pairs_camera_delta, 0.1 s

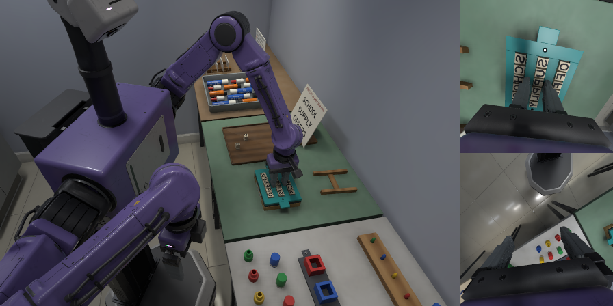R -94 212 624, -1 73 69, 25 -66 71, 94. L 169 101 1012, -1 73 69, -99 10 -12, 28. Base. Camera 819, 1 -73 -69

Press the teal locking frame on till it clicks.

R: position x=+0 y=+0 z=+0 | L: position x=+1 y=-22 z=-18 | base forward=+0 left=+0 turn_left=+0.0
